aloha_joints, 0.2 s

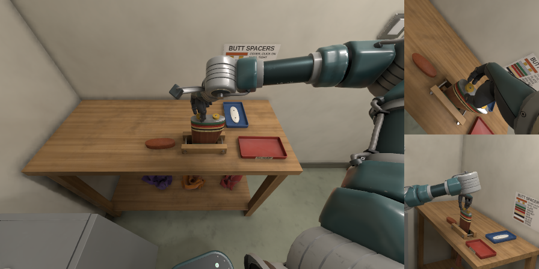R joints 124 53 -121 120 -111 61 -108, 537 -139 1001, 2 0 -100, 100 4 2, 32, tips 14 23 124, 24 70 125, 6 71 125, -10 41 61, -21 39 56. Torso joints 646. Base. Head -18 48. Camera 137 -19 1366, 63 -21 -75, -30 -95 1
[2.164, 0.919, -2.118, 2.101, -1.945, 1.058, -1.880, 0.33, 0.014, 0.023, 0.124, 0.024, 0.070, 0.125, 0.006, 0.071, 0.125, -0.010, 0.041, 0.061, -0.021, 0.039, 0.056, 0.646, 0.000, 0.000, 0.000, -0.307, 0.838]

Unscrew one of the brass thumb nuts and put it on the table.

[2.160, 0.779, -2.118, 2.081, -1.944, 1.306, -1.420, 0.33, 0.014, 0.023, 0.124, 0.024, 0.070, 0.125, 0.006, 0.071, 0.125, -0.010, 0.041, 0.063, -0.021, 0.039, 0.058, 0.647, 0.000, 0.000, 0.000, -0.306, 0.837]
